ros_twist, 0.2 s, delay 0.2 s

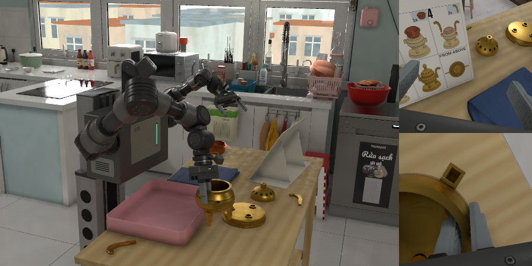R 543 -236 188, 27 -28 -92, -18 -95 24, 11. L 291 557 302, 76 -42 -50, -54 -83 -14, 110. Base. Camera 1179 -1496 842, -45 85 -28, 88 47 2

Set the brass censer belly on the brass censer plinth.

right_twist: {linear: {x: -0.026, y: 0.080, z: 0.079}, angular: {x: -0.03, y: 0.00, z: 0.74}}
right_gripper: {position: 0.000}
left_twist: {linear: {x: 0.000, y: 0.000, z: 0.000}, angular: {x: 0.00, y: 0.00, z: 0.00}}
left_gripper: {position: 0.110}
cmd_vel: {linear: {x: 0.000, y: 0.000}, angular: {z: 0.00}}
